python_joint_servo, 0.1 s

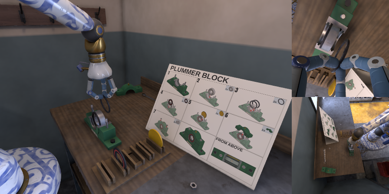R joints 0 8 -1 112 -1 57 18, 452 -8 1004, 5 -2 -100, 95 -30 5, 2, tips 0 -11 132, 6 4 132, -7 4 131. Torso joints 497. Base. Camera 51 -475 1292, 75 50 -43, 56 -83 1
arm.servo_j([-0.004, 0.134, -0.015, 1.962, -0.020, 0.997, 0.309])
arm.gripper.move(0.002)
arm.move_thumb(0.000, -0.011, 0.132)
arm.move_index(0.006, 0.004, 0.132)
arm.move_middle(-0.007, 0.004, 0.131)
torso.move(0.497)
base.move(0.000, 0.000, 0.000)

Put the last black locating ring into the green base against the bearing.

arm.servo_j([-0.004, 0.156, -0.014, 1.996, -0.014, 0.938, 0.307])
arm.gripper.move(0.000)
arm.move_thumb(0.000, -0.003, 0.127)
arm.move_index(0.002, -0.003, 0.128)
arm.move_middle(-0.003, -0.001, 0.127)
